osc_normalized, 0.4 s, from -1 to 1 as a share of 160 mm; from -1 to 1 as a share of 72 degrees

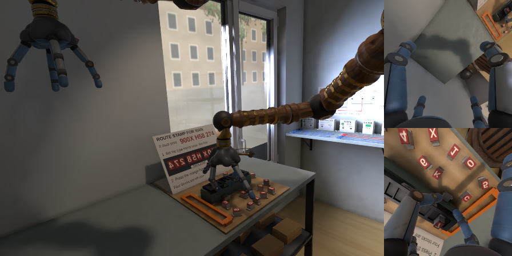R 595 -172 76, 2 0 -100, 10 99 0, 45, tips 0 -32 179, 146 0 157, 0 32 179, -146 0 157. L 763 340 534, 0 0 -100, 0 -100 0, 195, tips 0 110 179, 110 0 179, 0 -110 179, -110 0 179. Base. Camera 43 412 483, 78 -60 -18, -62 -78 -8

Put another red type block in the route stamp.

[-0.008, -0.014, -0.089, -0.001, -0.001, 0.059, 0.54, 0.000, 0.000, 0.000, 0.000, 0.000, 0.000, 0.000, 0.000, 0.000, 0.000, 0.000, 0.000, 0.000, 0.000, 0.000, 0.000, 0.000, 0.000, -1.00, 0.000, 0.000, 0.000, 0.000, 0.000, 0.000, 0.000, 0.000, 0.000, 0.000, 0.000, 0.000, 0.000, 0.000, 0.000]
